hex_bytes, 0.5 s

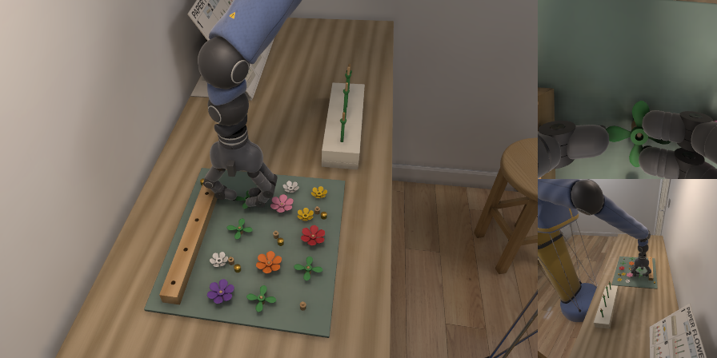R -106 788 719, 1 100 0, 98 -1 -17, 23, tips 0 -26 158, 15 21 160, -15 20 160. Base. Camera 817, -4 71 70, 100 6 0

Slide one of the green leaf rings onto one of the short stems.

80180B76E800800800F2A80080C8008007EF8018007EE802800800800
